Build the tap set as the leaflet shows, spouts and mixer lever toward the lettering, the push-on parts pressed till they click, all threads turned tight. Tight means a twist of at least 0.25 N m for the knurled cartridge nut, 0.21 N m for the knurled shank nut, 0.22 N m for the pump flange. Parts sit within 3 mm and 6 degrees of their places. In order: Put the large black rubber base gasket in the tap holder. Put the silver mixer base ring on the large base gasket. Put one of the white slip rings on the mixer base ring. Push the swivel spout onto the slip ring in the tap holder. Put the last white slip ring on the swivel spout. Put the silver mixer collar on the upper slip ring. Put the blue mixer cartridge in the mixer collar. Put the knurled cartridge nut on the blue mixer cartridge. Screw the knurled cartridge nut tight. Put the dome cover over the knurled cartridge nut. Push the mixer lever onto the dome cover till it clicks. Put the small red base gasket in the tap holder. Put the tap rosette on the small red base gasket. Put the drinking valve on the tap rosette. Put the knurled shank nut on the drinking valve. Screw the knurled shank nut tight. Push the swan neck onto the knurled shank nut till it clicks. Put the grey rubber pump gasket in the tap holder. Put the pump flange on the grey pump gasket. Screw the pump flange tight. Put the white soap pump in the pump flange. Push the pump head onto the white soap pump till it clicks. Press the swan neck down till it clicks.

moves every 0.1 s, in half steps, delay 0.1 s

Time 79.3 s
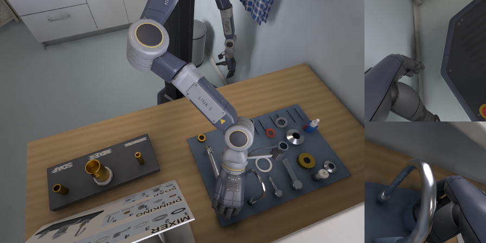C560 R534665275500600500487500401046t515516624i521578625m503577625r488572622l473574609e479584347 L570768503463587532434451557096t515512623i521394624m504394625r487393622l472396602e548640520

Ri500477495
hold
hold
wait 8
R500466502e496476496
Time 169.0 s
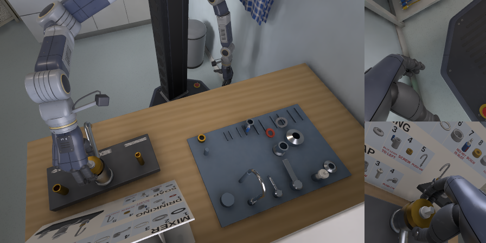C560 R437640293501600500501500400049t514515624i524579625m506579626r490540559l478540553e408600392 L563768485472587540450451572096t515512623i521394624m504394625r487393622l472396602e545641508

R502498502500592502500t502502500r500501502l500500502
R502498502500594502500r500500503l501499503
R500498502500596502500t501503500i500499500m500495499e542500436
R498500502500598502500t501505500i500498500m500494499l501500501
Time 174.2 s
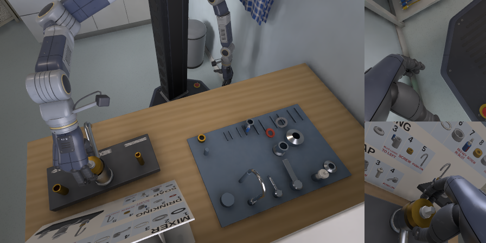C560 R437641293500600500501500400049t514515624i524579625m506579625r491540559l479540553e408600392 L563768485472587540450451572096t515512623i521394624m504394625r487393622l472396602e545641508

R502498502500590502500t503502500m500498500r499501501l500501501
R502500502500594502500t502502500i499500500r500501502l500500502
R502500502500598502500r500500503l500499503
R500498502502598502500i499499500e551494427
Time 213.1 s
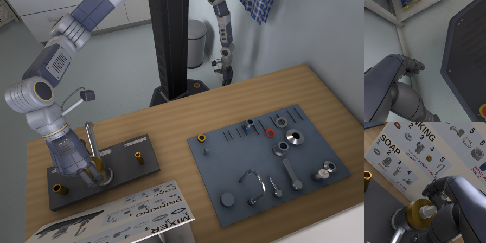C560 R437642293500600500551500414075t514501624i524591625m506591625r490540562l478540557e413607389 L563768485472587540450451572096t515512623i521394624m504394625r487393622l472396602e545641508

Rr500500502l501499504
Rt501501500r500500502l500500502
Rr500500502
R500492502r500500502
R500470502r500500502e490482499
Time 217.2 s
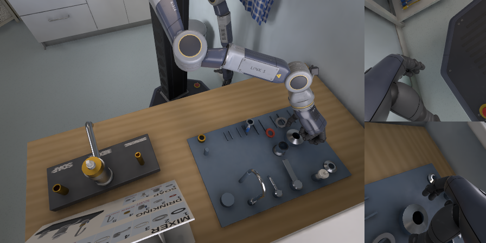C560 R602661328500600500575500434074t515502624i524591625m506591625r490540566l478539559e505602362 L563769485472587540450451572096t515512623i521394624m504394625r487393622l472396602e545641508

hold
R496510500500496500500
R492528499500490500500
R492538497500490500500
R494538499
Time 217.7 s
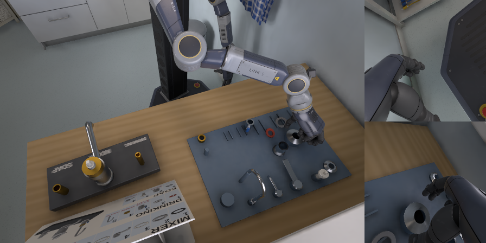C560 R601666328500600500578500437074t515502624i524591625m506591625r490540566l478539559e505604363 L563769485472587540450451572096t515512623i521394624m504394625r487393622l472396602e545641508

R496528502
R498512502
hold
hold
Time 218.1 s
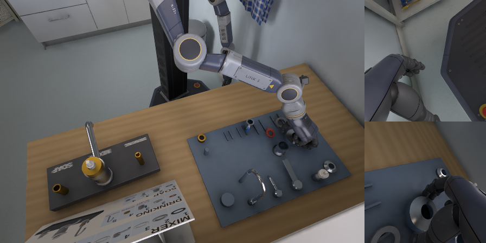C560 R601671328500600500579500438074t515502624i524591625m506591625r490540566l478539559e505606364 L563768485472587540450451572096t515512623i521394624m504394625r487393622l472396602e545641508

hold
hold
hold
R498496500
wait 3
Rt500506500i500495500m500495500
R498498502
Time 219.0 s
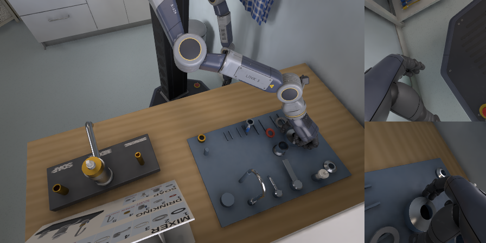C560 R601670328500600500579500438074t515503624i524591625m506591625r490540566l478539559e505606364 L563769485472587540450451572096t515512623i521394624m504394625r487393622l472396602e545641508

Rt500506500i500495500m500495500
Rt500505500i500495500m500495500
Rt500505500i500495500m500495500
Rt500505500i500495500m500495500
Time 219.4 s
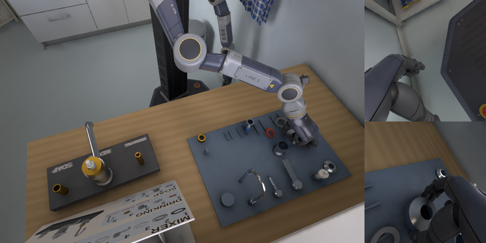C560 R601670328500600500579500438058t515510624i524583625m506583626r490540566l478539559e505606364 L563769485472587540450451572096t515512623i521394624m504394625r487393622l472396602e545641508

Rt500500501i500499500m500499500
Rt500511500i500496500m500495499r500500499l500500499
Rt501523497i499491499m500490498r500500497l501500497
Rt502531494i499486498m500486497
Rt502529494r500500497l501501497
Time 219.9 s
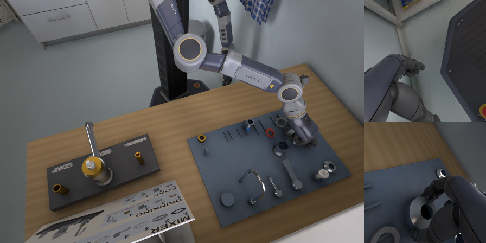C560 R601670328500600500579500438055t515513625i524582625m506582625r490540564l479539558e505606364 L563769485472587540450451572096t515512623i521394624m504394625r487393622l472396602e545641508

Rt502530494i499484498m499484496r500500497l500500498
Rl500500498
Ri498484498r500500497l500500498
hold
Rr500501497l500501498
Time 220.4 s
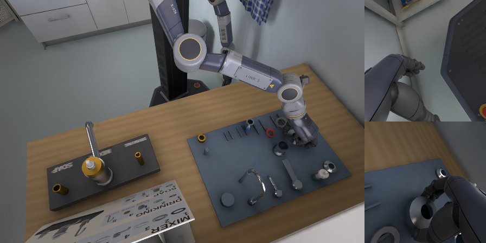C560 R601670328500600500579500438054t515513625i524581625m506582625r491540559l479540554e505606364 L563769485472587540450451572096t515512623i521394624m504394625r487393622l472396602e545641508

hold
hold
R496468500r499501498l500501498
R490438499500502500500
R465426493500510500500e461478468
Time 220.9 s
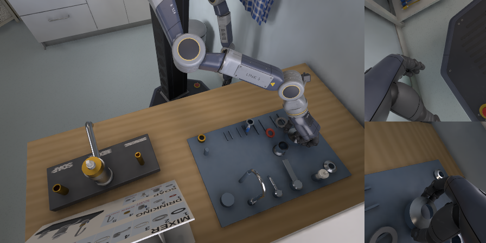C560 R600664327500600500578500438054t515513625i524581625m506582625r490542556l478542551e503604362 L563769485472587540450451572096t515512623i521394624m504394625r487393622l472396602e545641508

R435428488500520500500r500502499
R406442479500530500500
R387462476502536500500
R379472475502538502500e410512486
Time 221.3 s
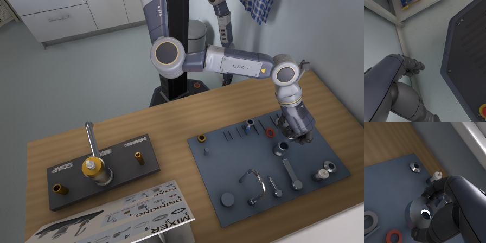C560 R581651324501600500563499423054t515513625i524581625m506582625r490543555l478542551e486604355 L563768485472587540450451572096t515512623i521394624m504394625r487393622l472396602e545641508

R377472473500538502500e415506490
R377472475500540502500e417508498
R377472475502540502500e422510503
R379470473502540502500e426506507
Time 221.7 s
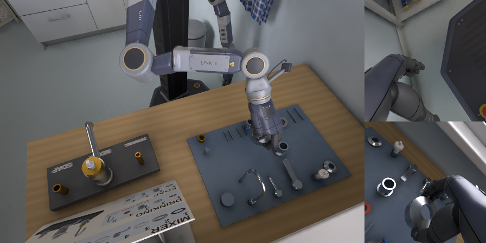C560 R555645318501600500538500407054t515513625i524581625m506582625r490543555l478542551e467606355 L563768485472587540450451572096t515512623i521394624m504394625r487393622l472396602e545641508

R379472473500540502500e429504511
R379472475500538502500e431504515
R377472475502538502500e433502518
R377472475502540502500e438500520
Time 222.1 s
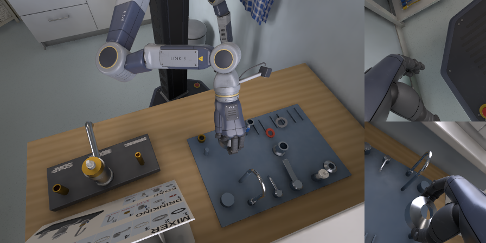C560 R528638312501600500509500400054t515513625i524581625m506582625r490543555l478542551e451607358 L563768485472587540450451572096t515512623i521394624m504394625r487393622l472396602e545641508

R379472475500540502500e442498520
R379470475500540500500e444496521
R379470473500540500500e448492521
R379470475500538502500e452490521
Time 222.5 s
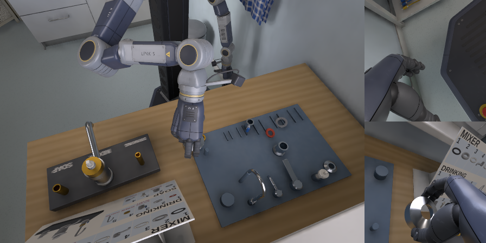C560 R501632306501600500478500402054t515513625i524581625m506582625r490543555l478542551e438606363 L563768485472587540450451572096t515512623i521394624m504394625r487393622l472396602e545641508

R381470475500538502500e456490520
R381470475500538502500e460488520
R381472477500540502500e464486519
R381470477500540500500e465482517
